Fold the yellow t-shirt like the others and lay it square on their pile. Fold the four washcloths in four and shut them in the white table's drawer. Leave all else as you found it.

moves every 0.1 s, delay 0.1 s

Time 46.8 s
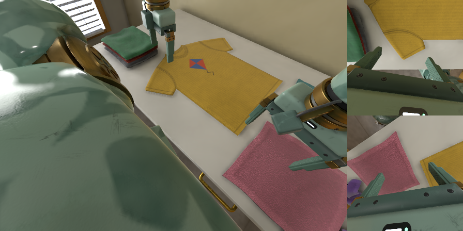C559 R557570275500600500449500586110e596510213 L492569356501600500551500414110e429490333 E559560

hold
E492498
E471493
E441486
E408478
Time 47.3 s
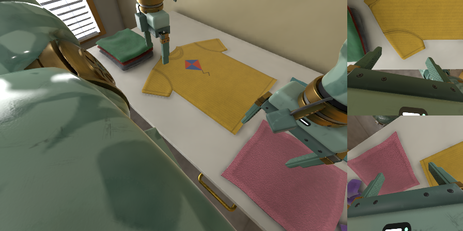C558 R553571279500600500441500581110e597510222 L480570354501600500559500420110e419490325 E554558

E379472
E358467
E347464
E348464
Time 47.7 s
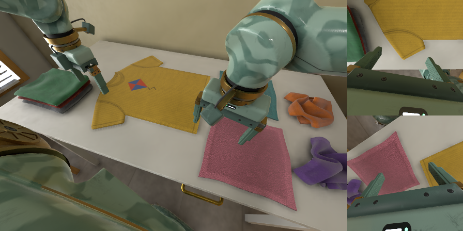C550 R521573297500600500407500537110e589513272 L419572321501600501593500463110e383492264 E522551

E359467
E380472
E409479
E445487
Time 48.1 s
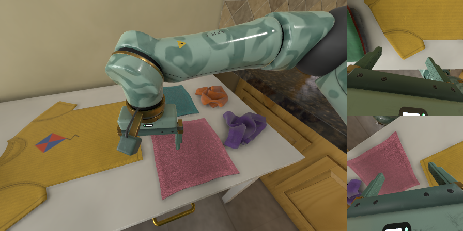C543 R484576294500600500402500483110e555515309 L384575262500600501598500518110e384495194 E490543

hold
hold
hold
hold
